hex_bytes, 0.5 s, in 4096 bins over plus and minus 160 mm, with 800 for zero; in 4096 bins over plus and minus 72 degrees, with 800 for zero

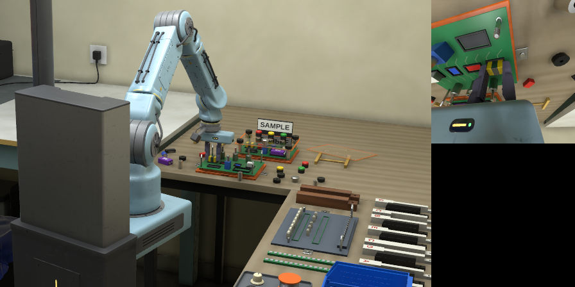R 7 738 2242, 0 100 0, -95 0 30, 24. Base. Camera 775, 1 30 96, 100 -4 0

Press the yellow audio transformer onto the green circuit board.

7FD7FD8047F58068017FF800800800
